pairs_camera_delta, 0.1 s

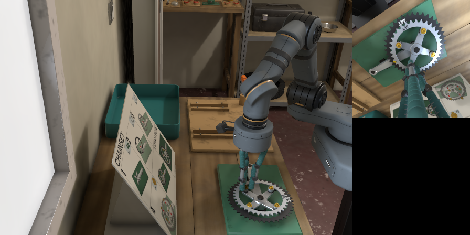R 198 188 1150, -2 87 49, 25 48 -84, 16. Base. Camera 799, 2 -87 -49

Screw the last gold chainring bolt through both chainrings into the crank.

rotation rx=-0.4 ry=+20.2 rz=+10.9 grip=-16 | base forward=+0 left=+0 turn_left=+0.0
